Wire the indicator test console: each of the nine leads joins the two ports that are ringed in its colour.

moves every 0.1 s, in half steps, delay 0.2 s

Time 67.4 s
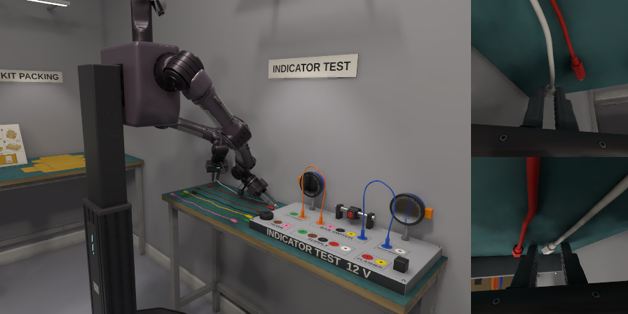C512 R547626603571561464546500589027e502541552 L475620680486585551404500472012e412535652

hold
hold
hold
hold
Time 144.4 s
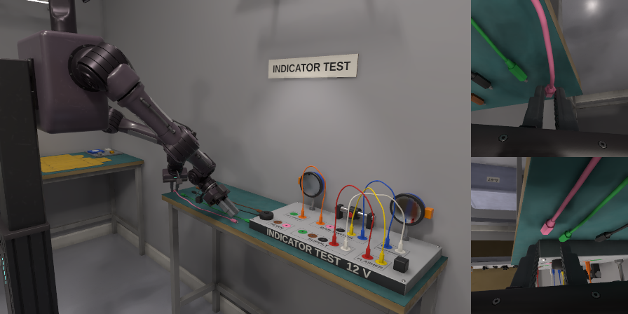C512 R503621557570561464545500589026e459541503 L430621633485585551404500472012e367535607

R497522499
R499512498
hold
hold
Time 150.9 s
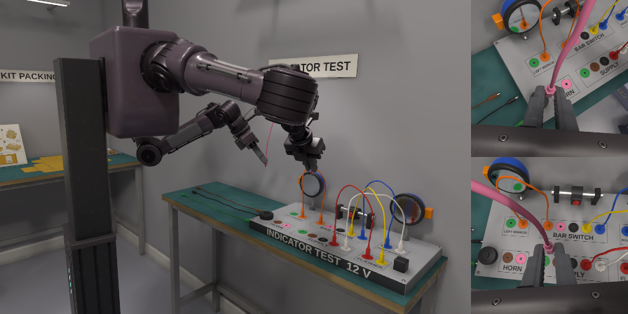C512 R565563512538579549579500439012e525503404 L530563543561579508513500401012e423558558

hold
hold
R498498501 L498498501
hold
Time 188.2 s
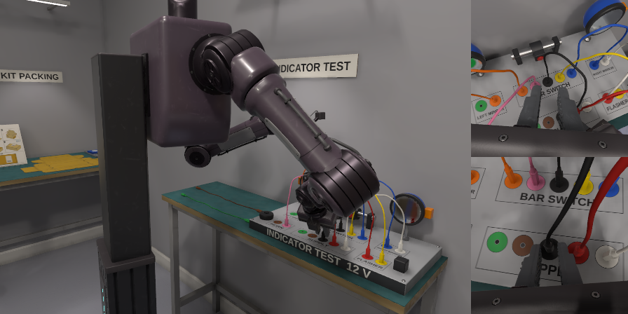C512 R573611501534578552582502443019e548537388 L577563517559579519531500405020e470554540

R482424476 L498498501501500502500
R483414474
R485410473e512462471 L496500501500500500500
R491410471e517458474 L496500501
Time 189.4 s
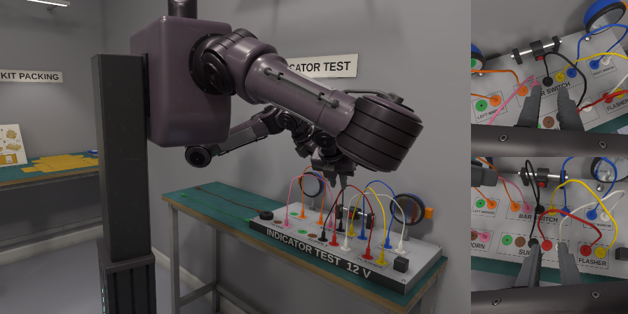C512 R580566481535578552583501444019e551512370 L577563517558579519531500405020e470554539

R516488491498500501500
R506494494
hold
hold
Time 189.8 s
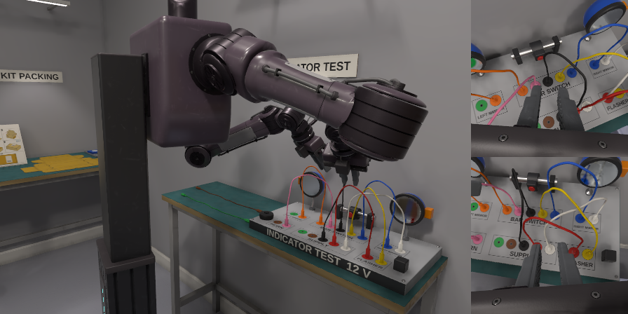C512 R585563479534579551583501444019e551509368 L577563517558579519531500405020e470554539

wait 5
B499502501
B496509504
R495498504 B492518507
B487528511
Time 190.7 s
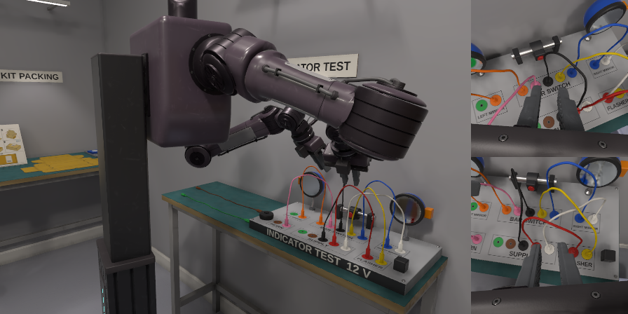C512 R584564479534579551583501444019e550509370 L577563518558579519531500405020e469554540

B482537515
B479545519
B476550521
B474554523
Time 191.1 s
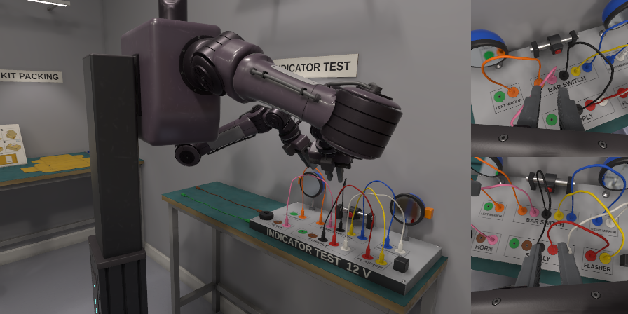C512 R571563493532579553585501447019e541510384 L562563531557579521535500406020e451555550

B472557524
B471559525
B471560525
B472558525
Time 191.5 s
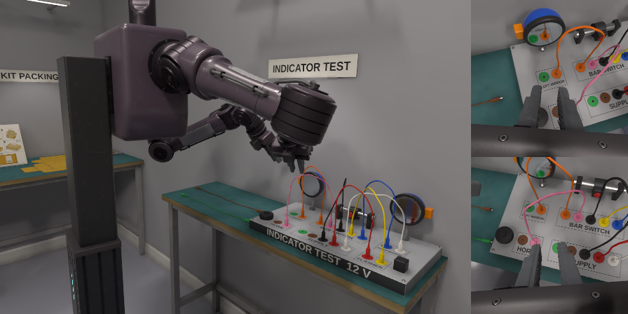C512 R546564516528579555588501453019e523510405 L534563553556579525541500409020e422554565

B473555523
B475550521
B479545519
B483538516
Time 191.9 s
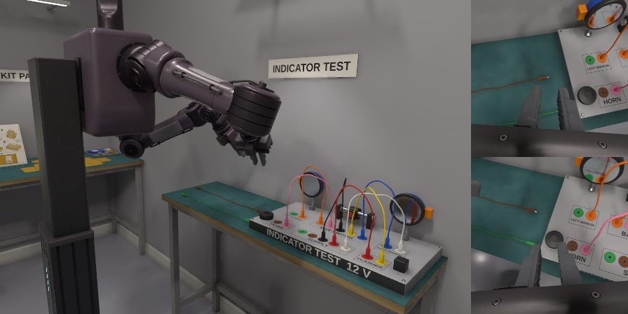C512 R518563538525579557592500460019e504509425 L503563575554579529548500412020e392554578

B486530512
B490520509
B495511505
hold
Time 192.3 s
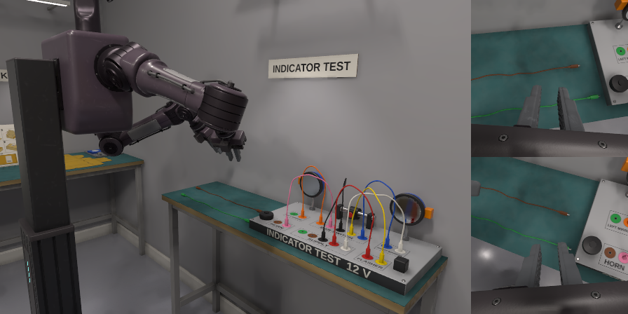C512 R500563551522579557593500464019e493510436 L484563587553579532552500414020e374554584

hold
hold
hold
hold
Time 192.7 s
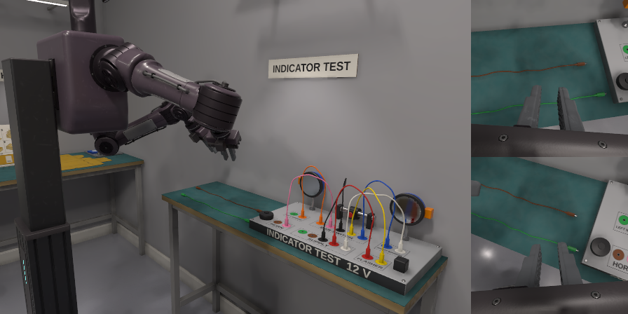C512 R499564552522579558593501464019e492510437 L483563587552579532552500415020e374554584

hold
hold
hold
hold
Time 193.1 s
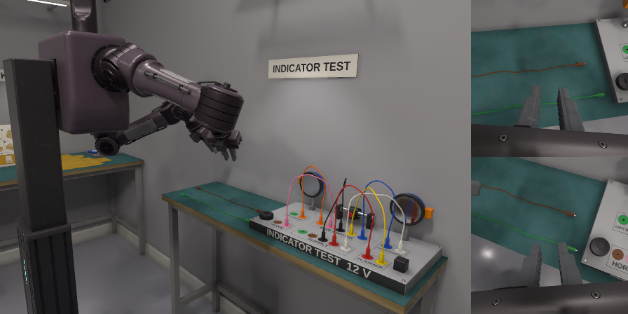C512 R498563552522579558593500464019e492510437 L482563588552579532552500415020e373554584

R499506498497496497503 L492504507501504504503
R501516497495492491504 L484512516502508506504
R506528498491488486500 L476522524503512510500
R509538495488484481507 L471530533505516515506
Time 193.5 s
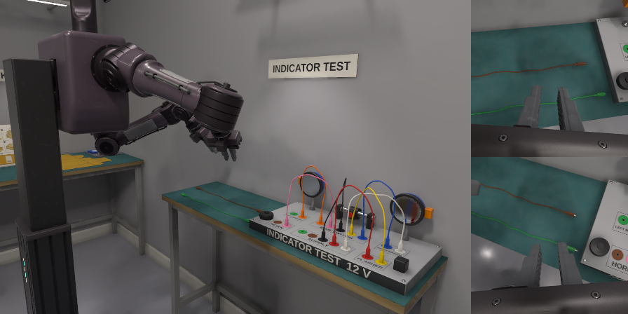C512 R499565552522579557594498466019e492510437 L482564589551580532550502414020e372555583

R511548494483478474500 L464540545509522520500
R517558493479474469500 L457548556512528525500
R519564494474470464500 L450556567516534529500
R519566494473466460500 L445562570517538532500
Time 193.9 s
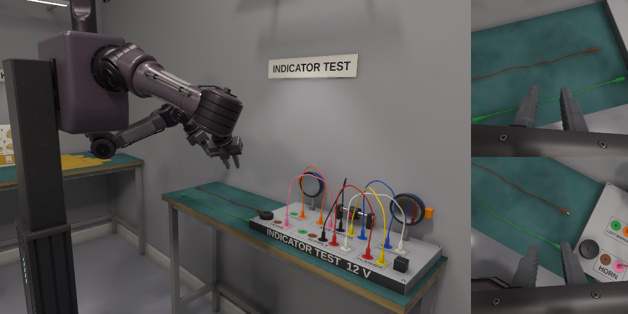C512 R502574551527581552596480481026e492514439 L475572597545584529537512408026e369558577

R517560494473464460500 L445562572519538534500
R515556495470466459500 L449560571523538533503
R515548500468468460500 L456554565526538534500
R513542502466468460500 L458552560526538536500
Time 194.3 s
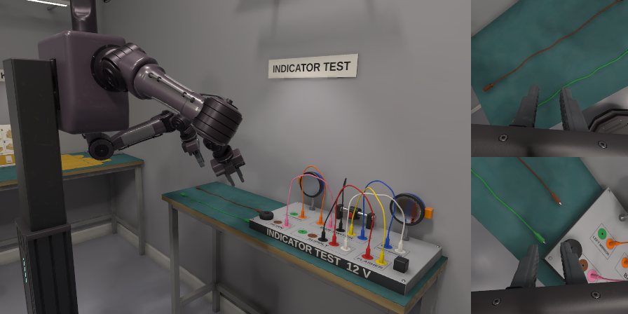C512 R506588549539581544587452512026e491519443 L464586612532590530504530405026e365557583

R511538503463470464500 L462550550527536538500
R509536503459472465500 L463546543527532540500
R511532507456474468500e513518565 L467540536526530542500
R511530509453478471500 L469536529525528545500
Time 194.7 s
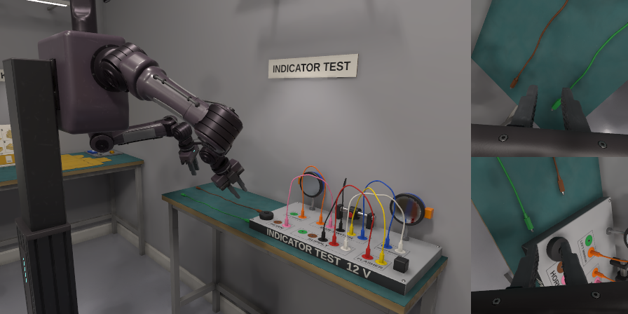C512 R510598550553579533564438546026e492523451 L456598625516590541467544416029e363550597

R510530511452480474500 L469534522522526548500
R508530512448480477500 L470534518520526550500
R510530511445482480500 L471532516518526551500
R510530511446486484500 L471528514517524551500
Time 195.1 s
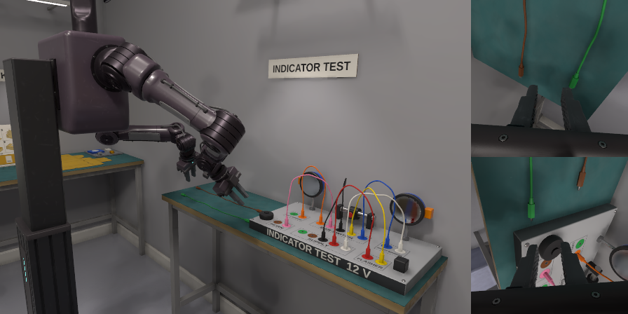C512 R513606552565574515541449576026e493529467 L449606631496583555436540435029e370545601

R507530510450488487500 L472526511513522548500
R507524510455490489500 L476524510512520542500
R507520508463492491500 L480518509509516535500
R506516506470492493500 L483514506507512529500
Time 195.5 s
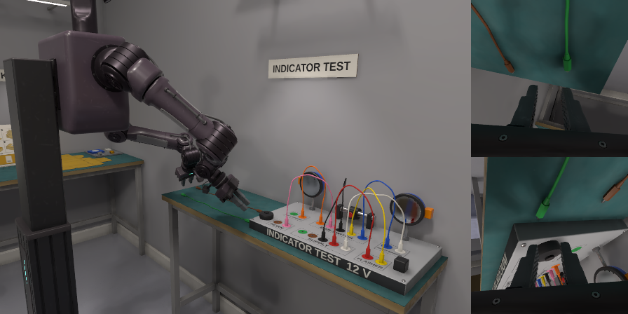C512 R515613555573568494526480594026e486537484 L443613634477571567414517452029e380543600

R505510503478494497500 L488508502505508522500
R503506501487498498500 L492504501502504512500
L496500499502502506500
hold
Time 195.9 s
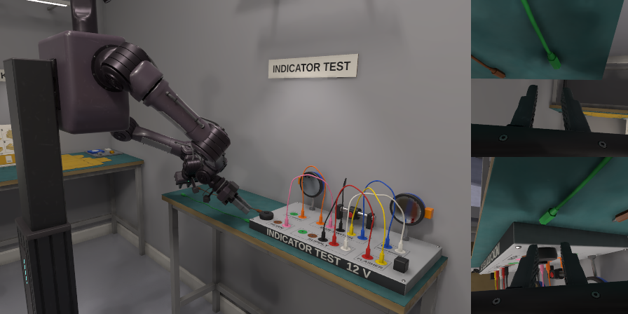C512 R517616557577562484521499598026e483538492 L441616636470562572408501460029e385541599

L497498499
L497498499
hold
hold
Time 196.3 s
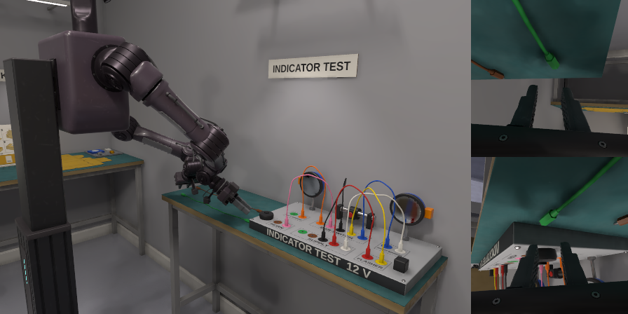C512 R517616557577562483521500598026e483538492 L440616636469561573408500461029e385541598

L499498496
R499498498
hold
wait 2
L497506497
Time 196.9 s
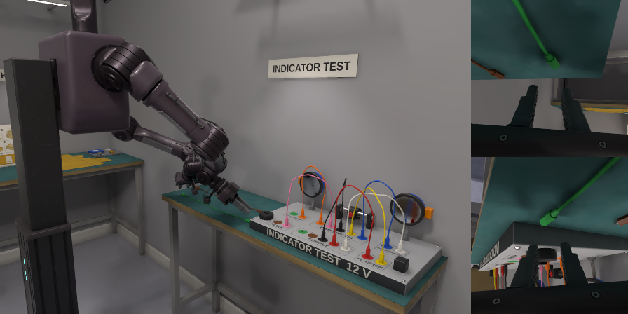C512 R517616557577562483521500598026e483538492 L440616636469561573408500461029e385541598

L497516497
L497526499498500501500
L497534499
L497532499
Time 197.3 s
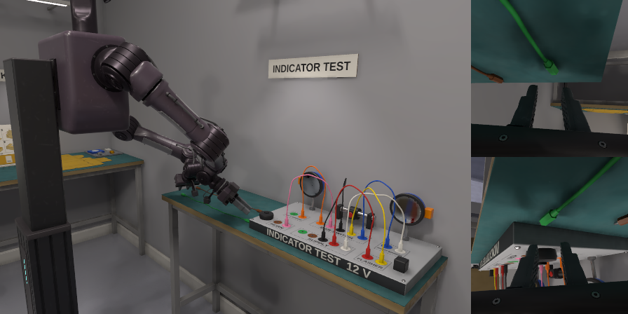C512 R517616557577562483521500598026e483538492 L440620635469562572408500461029e387541598

L497526499
L497518499
L497510499
hold
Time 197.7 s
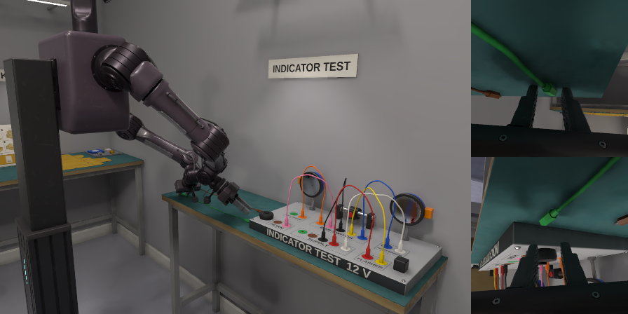C512 R517616556577562483521500598026e483538492 L440626636469561572408500461028e390540596

L497506499497500499472
hold
hold
hold
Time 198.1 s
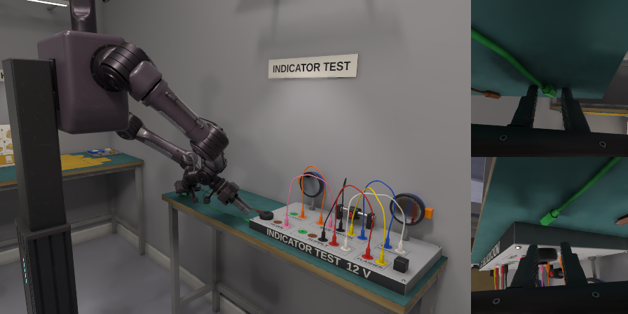C512 R517616556577562483521500598026e483538492 L440626636469561573408500460025e390540596

hold
hold
L495502497496502499500
R497500499500502500500 L497494497491504497500
R497500499500508500500 L498484494484506495500
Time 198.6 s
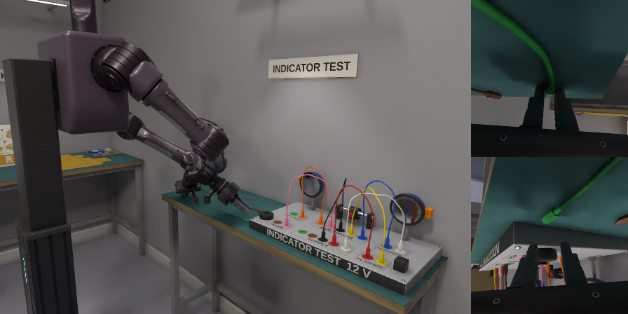C512 R517616556577562483521500598026e483538492 L441626635469561572408500460012e390540596

R497502499500516500500 L502476493476508491500e470494531
R496506499500522500500 L503476491471510488500e467490534
R494508500500526500500 L506480492467512488500
R496508499500524500500 L504486492472510490500
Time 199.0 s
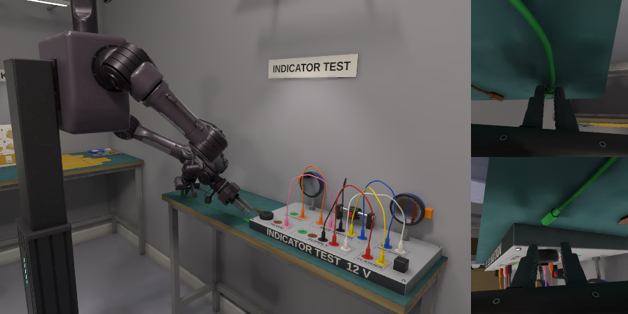C512 R517617556575562477530500596026e479541495 L441623634477573564406500466012e382539603

R496508499499518498500 L504492494482506495500
R497504499499510498500 L503496495491504497500
R499500498500504500500
L497496499500500500500
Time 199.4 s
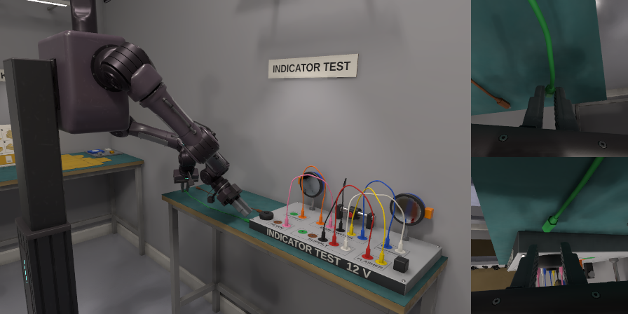C512 R516620557571561465544500590026e475542501 L443621633485585551404500472012e378538606

hold
L499498498
R497500499
R496506501
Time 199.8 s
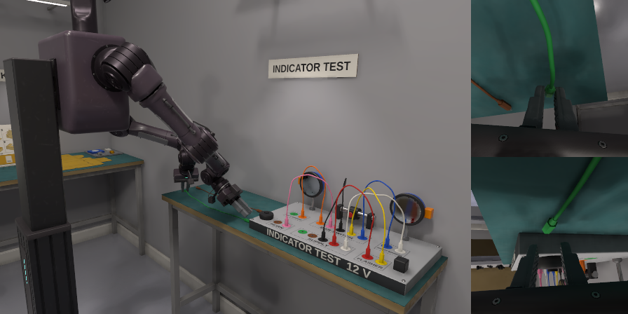C512 R517620557570561464545500589026e475542501 L442620633485585551404500473012e377538606

R495512504
R495520504502500499500
R496524501
R498522501
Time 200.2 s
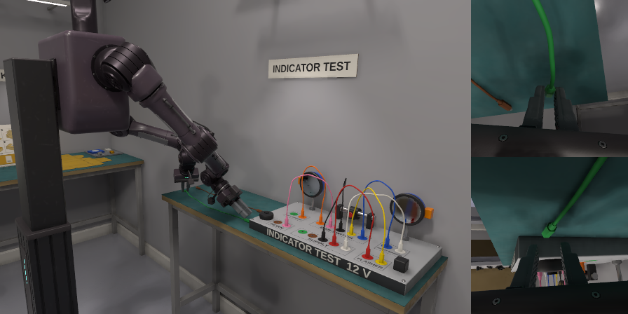C512 R516622558570561464545500589026e473541504 L443621633485585551404500472012e378538606

R497516499
R497508499
R497504499
hold
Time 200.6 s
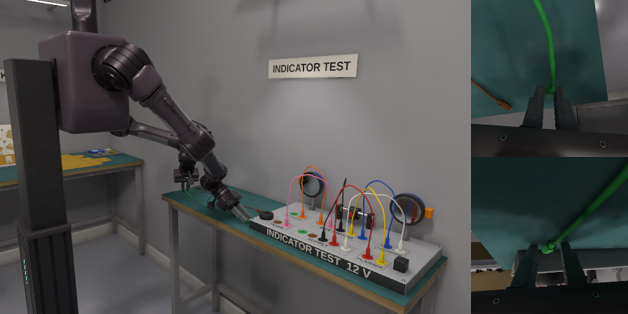C512 R516626558571561464545500589027e472541507 L443621633486585551404500472012e378538606

hold
R497504497501500502473
hold
hold
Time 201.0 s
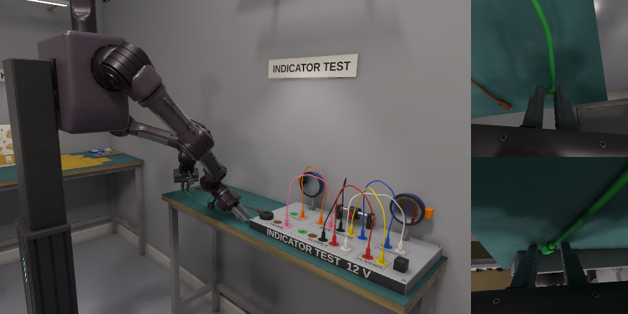C512 R516626558571561464545500589027e471541507 L443621633485585551404500472012e378538606

hold
R501504497
hold
hold
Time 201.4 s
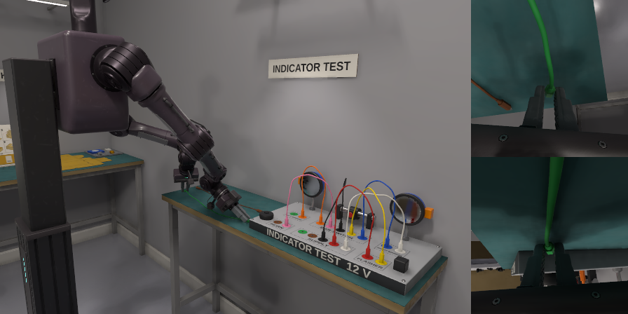C512 R516626558571561464545500589012e471541507 L442620633486585551404500472012e378538606

hold
R499502498507500502500 L503496497497498497500
R499498496513500500500 L506494494495494491500
R498492494521500500500 L508490493493490485500
R495486491527502498500 L511484490491488478500
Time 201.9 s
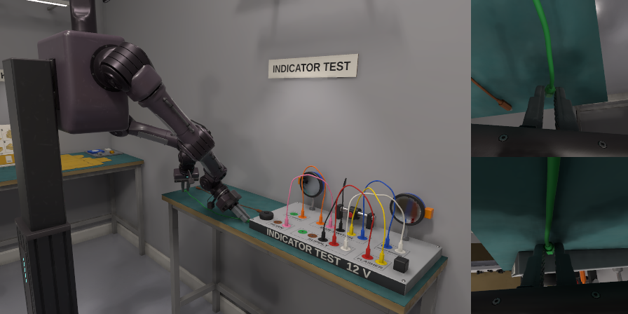C512 R516626558570562466546496589012e473541504 L443620633487586549405503470012e377538607

R492478488535504497500 L517478486488482470500
R491470486543504497500 L522474483485478467500
R493466485550504499500 L529468480481474462500
R493462483555506501500 L533464477480470458500
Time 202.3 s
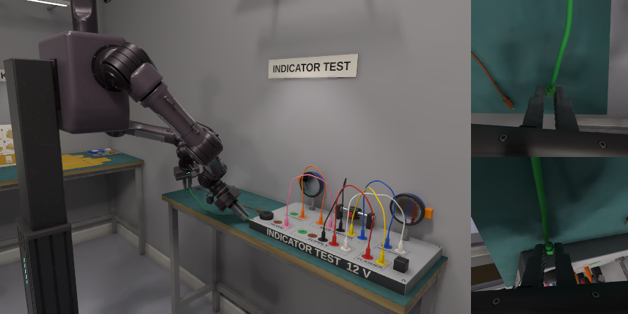C512 R514622556571568482547473584012e481541489 L447616631500592540411518457012e370539608

R493458483556506505500 L536460476480468456500
R490454482556506509500 L538456473478466459500
R489450478553506514500 L538452469476466459500
R492446475552506519500 L540450466475464462500
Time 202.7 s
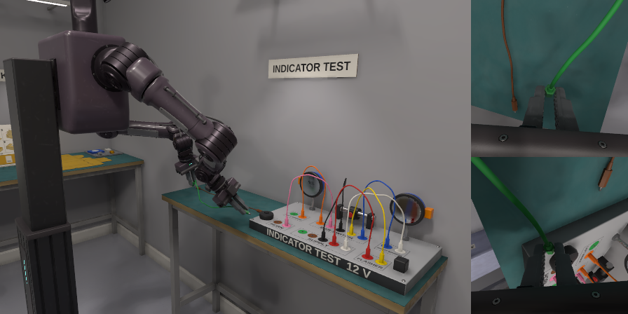C512 R513613553568573509553443563012e491532470 L456608626521594528434535434012e362541608

R494442475550508524500 L540444460474462464500
R494438475547510529500 L544440452474462466500
R496436474542514533500e493450420 L544438448475462468500
R498434475537514536500e493444433 L543436444474462473500
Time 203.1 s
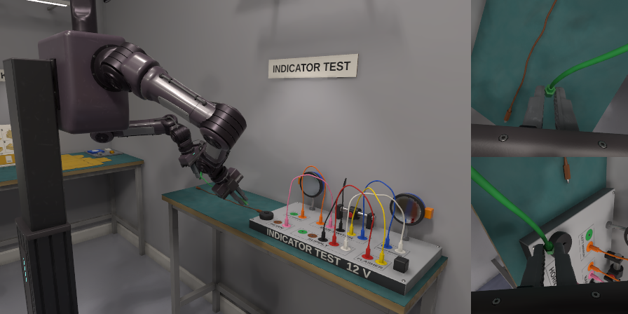C512 R511600547556576533567435535012e494520448 L465596617540589519466534412012e359546603

R500432479532516542500e494442443 L541434438475464474500
R500430481529518545500 L542432434476466478500
R501428483525522546500 L539434431477466482500
R501428485524522547500 L536436428481468485500
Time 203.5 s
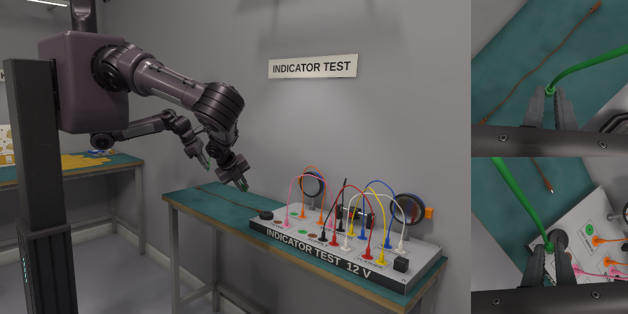C512 R511585542537580548588453510012e492506435 L475581604553584516498520402012e365552593

R503432491522520543500 L530442429483472487500
R502438493519520538500 L524450438486476490500
R501446497514516531500 L519460448489480491500
R502456499510514524500 L514468460492484494500
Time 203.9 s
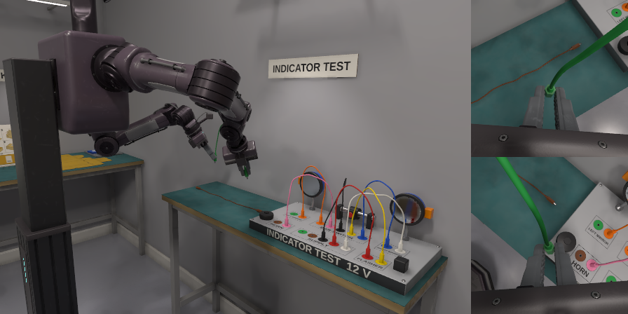C512 R513571540519580557598484490012e490496428 L482569589557580517521506402012e373555581

R501470502507510517500 L508476472494488496500
R501480502506506511500 L504484480497492497500
R498488501
L499496496499500498500
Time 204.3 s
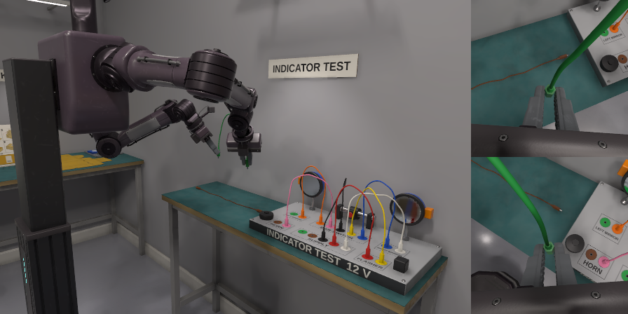C512 R513564540512579560598499482012e488493426 L485564582558579519531500405012e377556578

R496498499500500500500
hold
hold
L496500501
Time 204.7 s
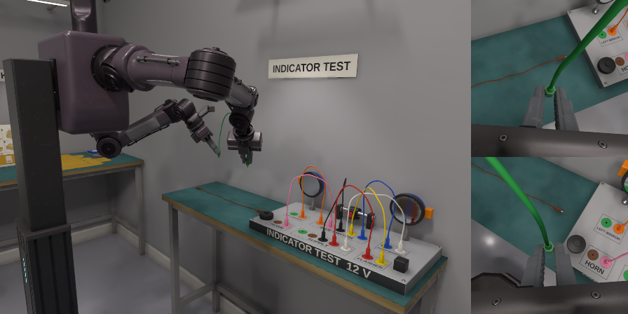C512 R513563540511579561598500481012e488493426 L485563581558579519531500405012e377555578

B503497498
B510489490
B519478479
R508504498 B528467470
B534460465
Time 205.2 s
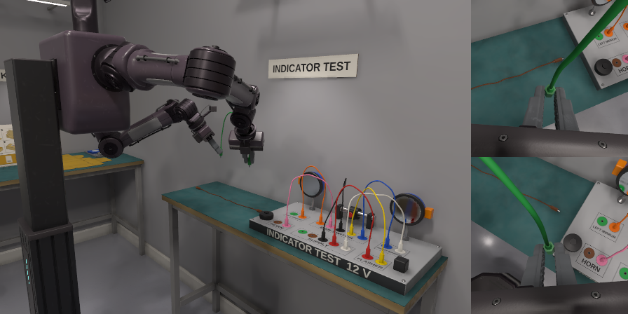C512 R519562535514579560598499478012e492493422 L492563578560578517528499404012e385555578

B537457462
B535458463
B530464468
B522474476
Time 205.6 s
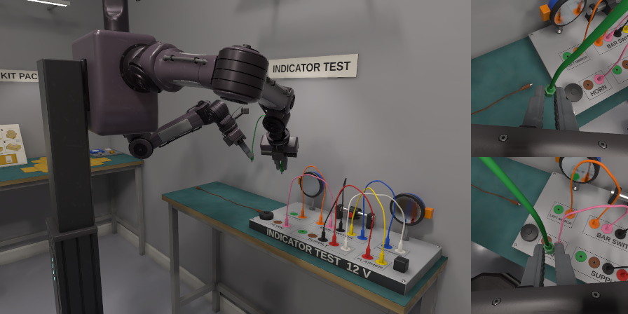C512 R548564516519579558595501467012e506493407 L527564561560579511517500402012e417555573

B513485486
hold
hold
hold
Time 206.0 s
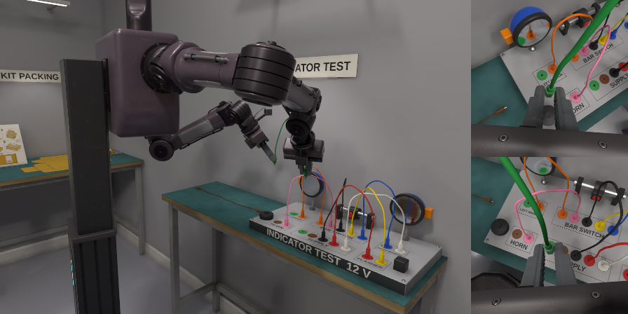C512 R558563506523579557593500463012e511493399 L538563552561579508513500401012e430556570

hold
hold
hold
hold
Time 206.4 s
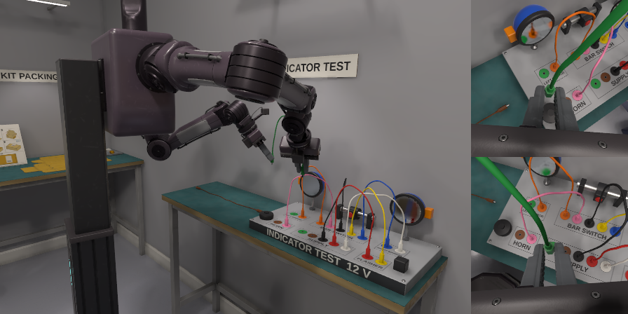C512 R557563507523579557593500463012e511493400 L537563553561579508513500401012e430555571

hold
hold
hold
hold
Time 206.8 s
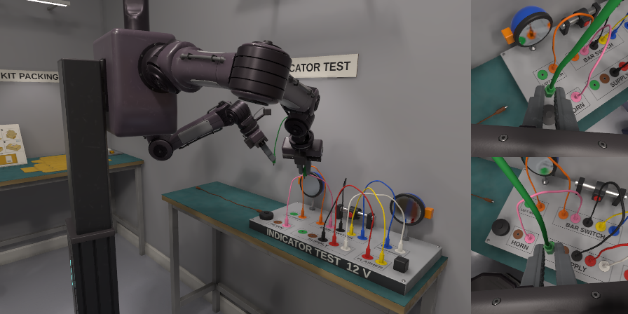C512 R557563506523579557593500463012e511493399 L538563552561579508513500401012e430555570

hold
hold
hold
hold
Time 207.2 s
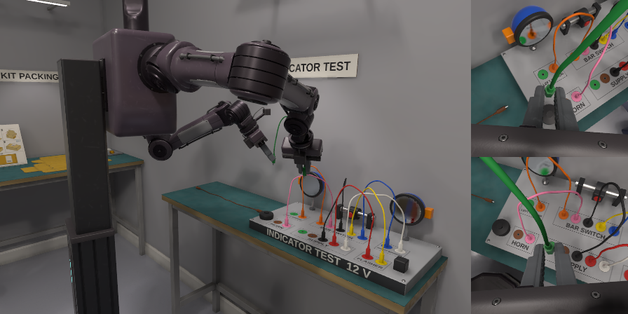C512 R557563506523579557593500463012e511493399 L538563552561579508513500401012e430555570

hold
R496506499 L503504503
R496518499 L511512507
R497530503501500502500 L519522513
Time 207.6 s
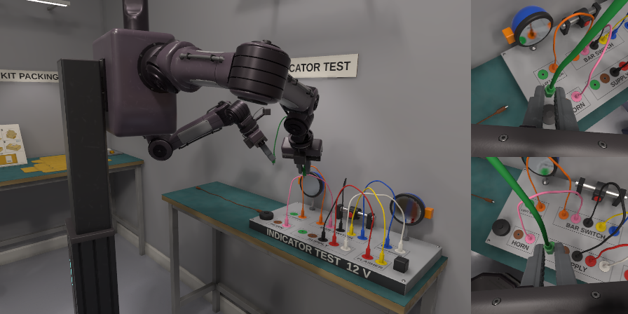C512 R557564506523579557593500463012e511493400 L538564553561579508513500401012e430555571

R498540507 L525534513497500499500
R497556509 L532548515
R500568513 L535560516
R502578518 L538574515
